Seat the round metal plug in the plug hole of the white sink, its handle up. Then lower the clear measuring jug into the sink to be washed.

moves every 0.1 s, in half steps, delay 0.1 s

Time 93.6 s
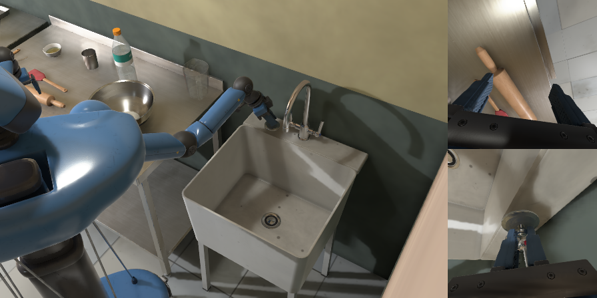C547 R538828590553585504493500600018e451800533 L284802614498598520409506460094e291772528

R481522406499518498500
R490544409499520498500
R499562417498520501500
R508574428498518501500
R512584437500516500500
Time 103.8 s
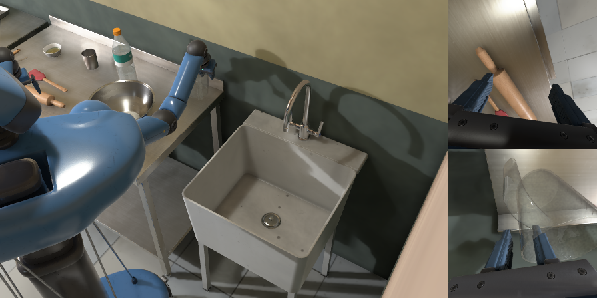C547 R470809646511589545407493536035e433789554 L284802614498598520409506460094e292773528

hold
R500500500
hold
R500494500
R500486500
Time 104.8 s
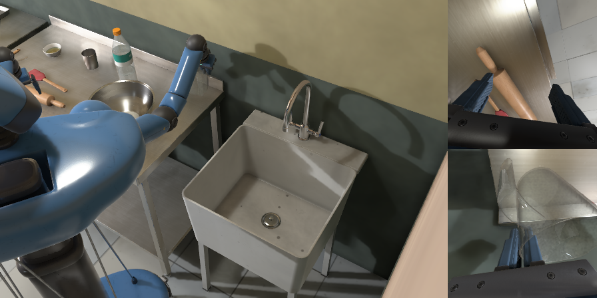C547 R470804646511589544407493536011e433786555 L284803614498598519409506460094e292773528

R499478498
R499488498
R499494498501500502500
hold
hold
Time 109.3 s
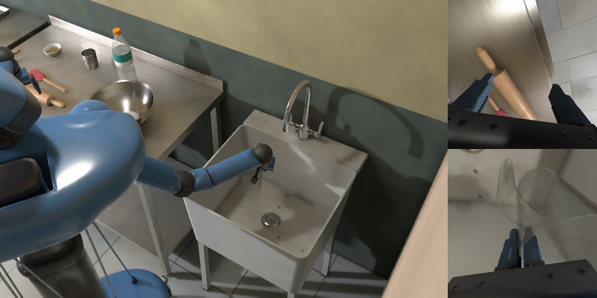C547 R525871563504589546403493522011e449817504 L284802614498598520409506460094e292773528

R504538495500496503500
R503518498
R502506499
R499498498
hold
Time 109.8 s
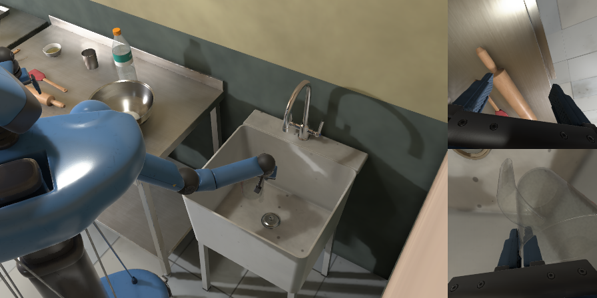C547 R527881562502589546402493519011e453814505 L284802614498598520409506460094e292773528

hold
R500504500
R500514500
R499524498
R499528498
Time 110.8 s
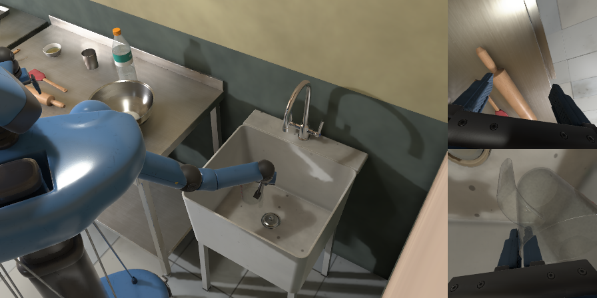C547 R526890562502589546402493519011e455812506 L284802614498598520409506460094e292773528

R499504498
R499500498
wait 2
R499502498500500500540
R499502498500500500540
R499502498500500500540
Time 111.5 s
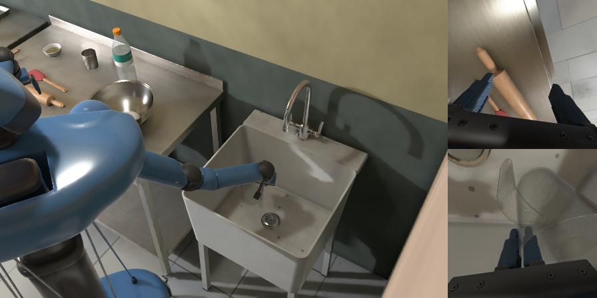C547 R526891562502589546402493519011e456811506 L284802614498598520409506460094e292773528

R500502500498500501540
R500500500500500500533
hold
hold
hold
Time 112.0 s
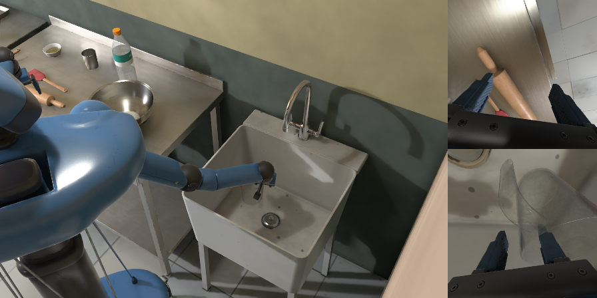C547 R526892562502589546402493519051e456812506 L284803614498598520409506460094e292773528

R500496500
R501492502
R500482500
R500468500
R500450497
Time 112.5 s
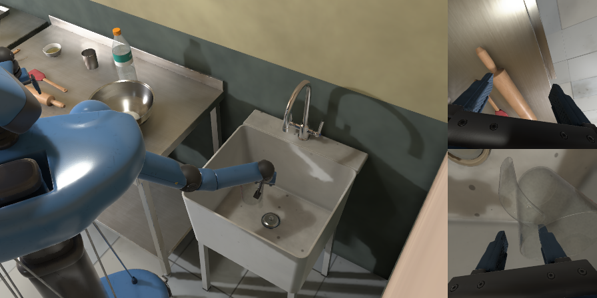C547 R526890562503589546402493519052e455812505 L284802614498598520409506460094e292773528

R500430497
R498414491500500500540
R495408481498500501540
R495408471498500501540
R492410463501498502540
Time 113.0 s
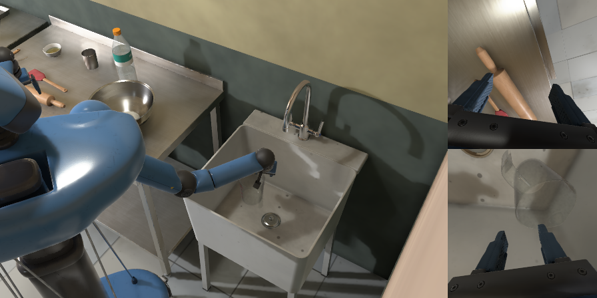C547 R526870560503589546402493519052e450817503 L284802614498598520409506460094e292773528

R491412459501498502528
R491414456
R491424459
R492440463
R494456472
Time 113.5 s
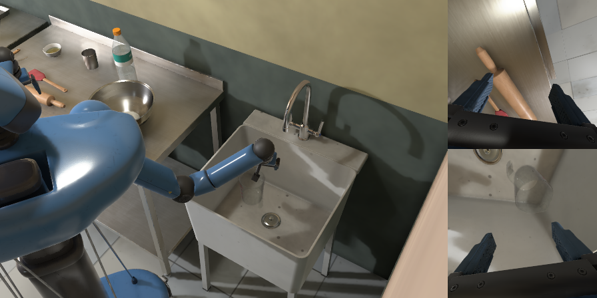C547 R524848550503589546402493518094e450818498 L284802614498598520409506460094e292773528

R497470482500500500500
R498484491
hold
hold
hold
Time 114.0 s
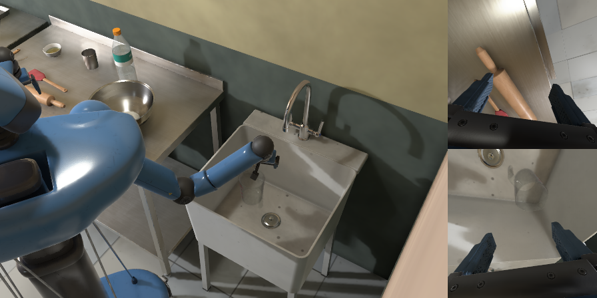C547 R523839544502589546402493518094e451818497 L284802614498598520409506460094e292773528

hold
hold
R503500500
hold
R500500500
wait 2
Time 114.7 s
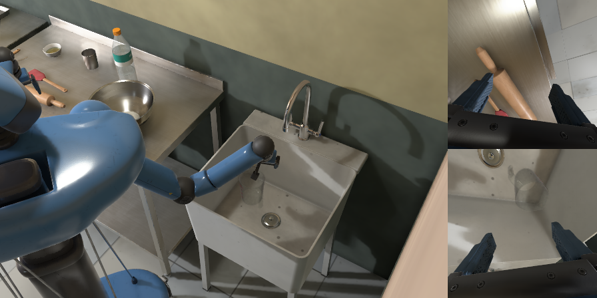C547 R523839544502589546402493518094e451818497 L284802614498598520409506460094e292773528

hold
hold
hold
hold
hold
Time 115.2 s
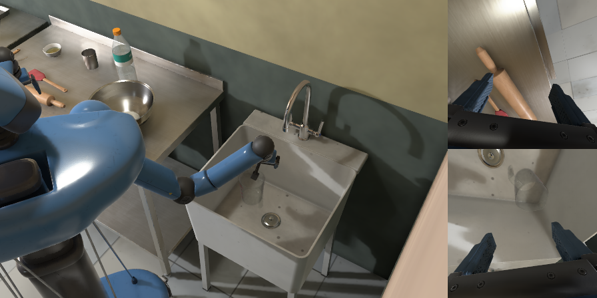C547 R523839544502589546402493518094e451818497 L284802614498598520409506460094e292773528

done
